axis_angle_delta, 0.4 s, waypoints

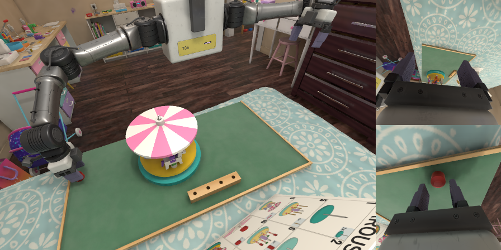R 467 -642 54, 0 0 -100, -100 0 0, 46. L 419 321 290, 1 -24 -97, 100 4 0, 94. Base. Camera 926 -345 542, -70 20 -68, 36 93 -9

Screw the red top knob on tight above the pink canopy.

right position: -0.1 -0.9 -2.3; rotation: -0.08 -0.02 1.00 0.4; gripper: 4.0
left position: 0.0 0.0 0.0
